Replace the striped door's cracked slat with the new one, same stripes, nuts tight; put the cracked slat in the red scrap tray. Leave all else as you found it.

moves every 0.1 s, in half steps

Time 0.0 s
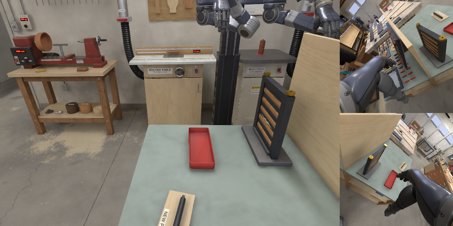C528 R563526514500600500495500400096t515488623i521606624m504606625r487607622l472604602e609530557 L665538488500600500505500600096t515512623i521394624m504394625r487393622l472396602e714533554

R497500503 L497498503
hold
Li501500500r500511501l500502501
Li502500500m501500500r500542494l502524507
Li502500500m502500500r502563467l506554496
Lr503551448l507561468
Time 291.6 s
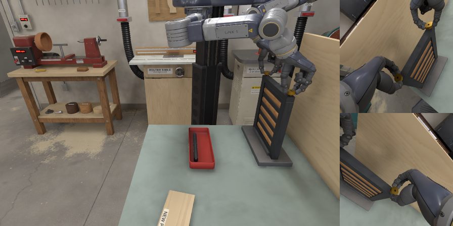C528 R599566410499600500600501503019t515529625i524563626m506564626r490540561l479540555e507521443 L603566464500600500417500555019t516472624i523438625m506438625r491460559l479461554e652488494

R502498499502584499500t501517494i499492497m500491496l500500498e466450512 L501500502498582501500e577524525
R502498499500582497500r500501497l500501498 L501500502498580501500t501480494r499499498l500499498
R502498499499578498500t502520494i498492497m500490496 L501498502500576500500
R500498500500578500500t502523493i498491497m499489496l500501499e519468495 L501500502500576500500
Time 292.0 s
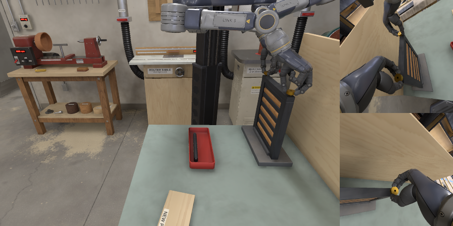C528 R599566409499600500580501440019t515529625i524562625m507563626r490541557l479541552e502509445 L603566464500600500470500595019t516473624i523438625m506438625r490460557l479460552e667491501

R500498500500580500500r499501499l500501499 L501500502500578500500t500480494r500498499l500499499
R502498499500582500500t502521493 L500498503500580500500e569510560
R500498500500584500500t502517495i498494498m499491496r500501499l500501499 L500500503500582500500
R500498500500580500500t502519494i498493498r500502499 L500500503501580502500e551514554
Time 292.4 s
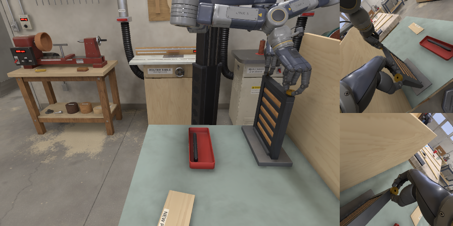C528 R599566409500600501531501405019t515529625i524562625m506563626r490541556l478542551e511505443 L603566464501600500530499595019t515472624i524438625m506437625r490458556l478459551e681493513

R500498500500576500500t502520494m500491496 L500500503501574502500
R498498501500568500500 L500500503500566503500
R498498501500556500500t502522493i499491497m500490496e558496492 L498498501500554503500
R498498501501540502500t502523493m499489496 L498498501501538502500
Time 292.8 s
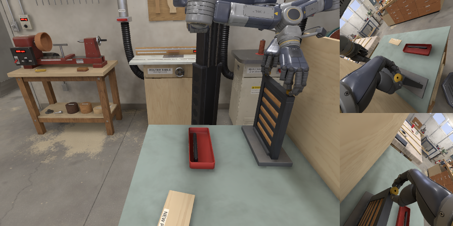C528 R599566409500600500485500401019t514529625i524562625m507563625r490543556l478542551e524503440 L603566464500600500569500572019t515472624i524438625m506437625r490458556l478459551e688498520

R498498501501520502500 L498498501500520500500
Rt503521494i498492498m499490496
Rt504518495i499494498m500491496
Rt503516495
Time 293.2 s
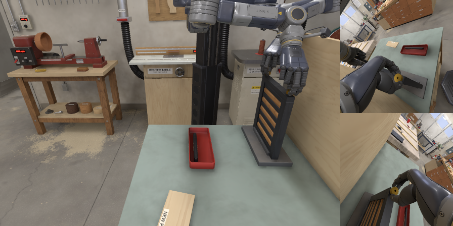C528 R599566409500600501480501402019t514529625i524562625m506564626r490543556l478542551e527503440 L603566464500600500573500568019t515472624i524438625m506437625r490458556l478459551e689501520

Ri499494498m500492497
hold
R496496501
L497498500
Rt503518495m499491497
Rt503520494i498493498m499490496
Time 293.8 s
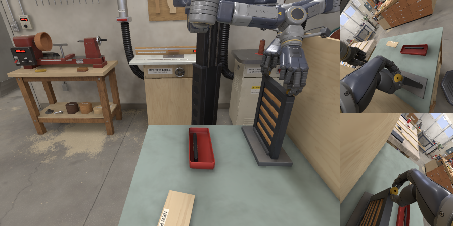C528 R599566409500600501480501402019t515528625i524562625m506563626r490543556l478542551e526503440 L603566464500600500573500569019t515472624i524438625m506437625r490458556l478459551e689501520

Rt503522493i498492497
Rt502520494m500491496 Lt501483495i499509497m499508497r500499500
R496498501499496498500t500508498i500497499m500496499 L498498501500496500500t500493498i500504499m500503499
R496498501499490498500t500499500i501500500m500501500 L497498503500490500500t500501500i500499500m500499500r500501500e494484499
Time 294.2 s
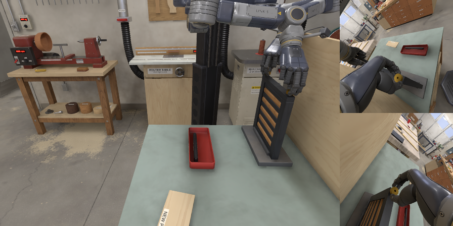C528 R599566409500600500482500402020t515528625i524562625m506563626r490543556l478542551e526503440 L603566464500600500572500569020t515473624i524438625m506437625r490457556l478459551e689500520

R496496501500478500500t500498500i500502500m500502500 L497498503500476500500t500502500i499498500m500498500r500501500
R498498501500462500500t500498500i500503500m500504500e465498505 L498498501500462500500t500503500i499497500m500497500
R498498501500444500500t499497500i500504500m500505500 L498500501502444499500t500503500i500496500m500496500e485500479
R498498504500430500500t499496499i500506500m500506500r500499504l500499503 L498500501500430497500t500503500i500494500m500495500r500500503l500501501e486540460
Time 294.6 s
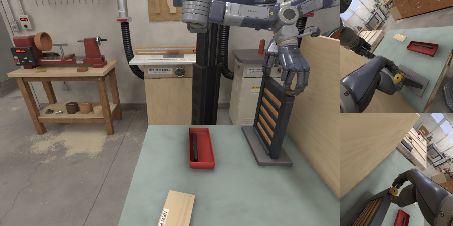C528 R599565409499600500509500400027t516524625i524565625m506567626r490543556l478542551e518503441 L603565464500600501550499587027t514476624i523435625m506434625r490458556l478459551e686496518

R500500503500422500500t499498499 L498500501500420500500t500501500i500495500r500501504l500502505
R501500502500416500500m500502500r500498507l501498506e436522516 L501500502500414500500l500501504
R500500503500412500500t500501500l500499503e444518517 L500500503500412500500m500499500r500501506l500501503
R498496504499416498500r500501503l500500503 L500498503499416498500l500500502
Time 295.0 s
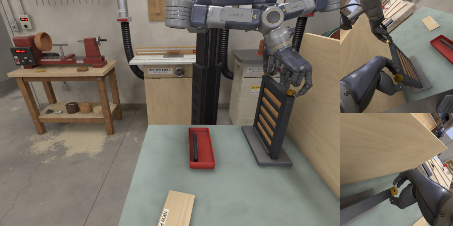C528 R599566409499600501566501425033t515522624i524570625m506571626r490541563l478540556e505506444 L603566464499600501490499599032t514477624i523430626m506430625r490459561l478460555e677498506

R500496503499420498500r500500502l500500502 L500498503500420497500r500500504e425496442
R500500503500422500500r500500502 L501500504502420499500l501500502e425488452
R501500502500422500500 L503500503502422499500r500500502e429490460
R501500504500418500500r500499501l501500501 L504500505502418499500l500500502e431492466
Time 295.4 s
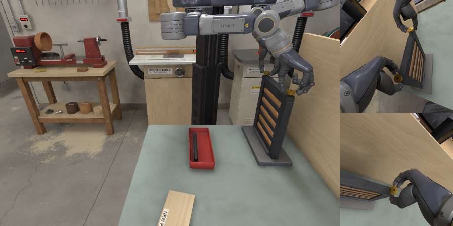C528 R598565409499600501596501474032t515523624i524570625m506571626r490541565l478540558e502516444 L603565464500600500436500577032t514477624i523430626m506430625r491460565l479461557e661497495

R502500506498410501500r500499501 L502502506500412500500l500500502e429486473
R501500504498406501500 L501500504500408500500t501500500e431478481
R499498506500404500500l500499501 L501498504500406500500e436468490
R501498507499416498500 L501498504500418500500e449474495
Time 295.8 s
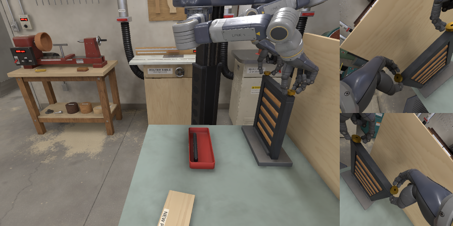C528 R598566409499600500594501533032t515523624i524570625m506571626r490540566l479540559e516522440 L603566464500600500404500527032t515477624i523430626m506430625r491460566l479461559e646492491

R502498506499436498500 L503498503500436500500e468490495
R501498504498458501500 L501498504500460500500e482498497
L501498504500484500500
R500498503498496501500
